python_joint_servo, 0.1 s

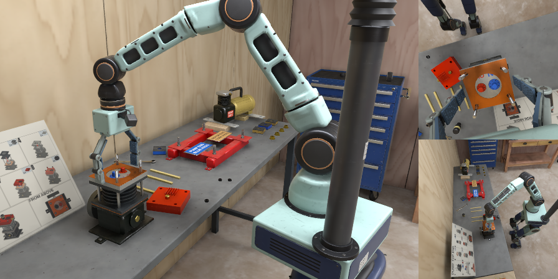R joints -14 31 19 91 -11 60 24, 500 241 177, 0 -1 -100, -21 98 -1, 124. Torso joints 395. Base. Camera -294 757 605, 62 -70 -34, -74 -67 2
arm.servo_j([-0.243, 0.542, 0.327, 1.582, -0.200, 1.050, 0.414])
arm.gripper.move(0.124)
torso.move(0.395)
base.move(0.000, 0.000, 0.000)

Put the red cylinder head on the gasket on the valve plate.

arm.servo_j([-0.241, 0.527, 0.330, 1.571, -0.194, 1.074, 0.409])
